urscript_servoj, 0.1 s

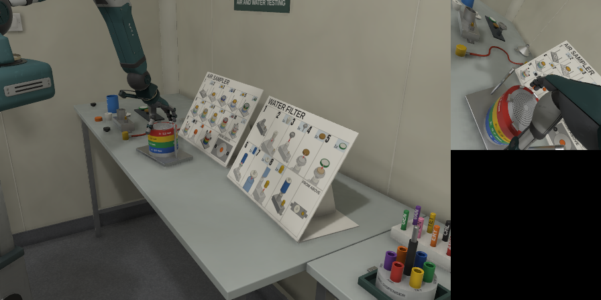R joints 1 67 93 -19 -1, 666 3 962, 4 -1 -100, 100 -1 4, 96, tips 15 -29 113, 21 122 114, 4 123 114. Torso joints 902. Base. Camera -502 -833 1412, 84 41 -36, 44 -90 0
servoj([0.0199, 1.1639, 1.6232, -0.3317, -0.0089])
rq_move(0)
set_thumb([0.015, -0.029, 0.113])
set_index([0.021, 0.122, 0.114])
set_middle([0.004, 0.123, 0.114])
set_torso([0.902])
set_base([0.000, 0.000, 0.0000])

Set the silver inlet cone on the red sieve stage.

servoj([0.0195, 1.1152, 1.6577, -0.3182, -0.0086])
set_thumb([0.016, -0.029, 0.113])
set_middle([0.004, 0.123, 0.115])
